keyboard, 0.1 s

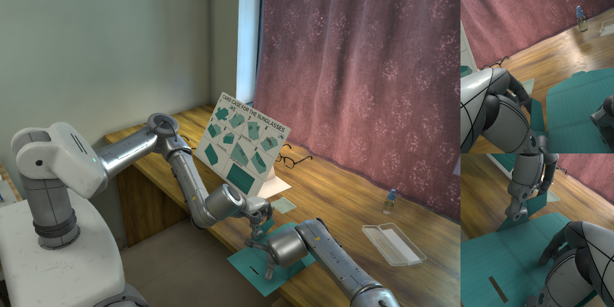R 135 810 729, -18 98 8, 40 0 91, 30, tips 14 18 122, 16 82 124, 7 47 80, -11 43 72. L 122 772 849, 26 96 5, -56 19 -80, 20, tips 16 -25 122, 17 -76 123, 7 -47 80, -11 -43 71. Base. Camera 1565, 1 51 86, 100 -2 0

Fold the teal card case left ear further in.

L> d1 s2 e4 x1
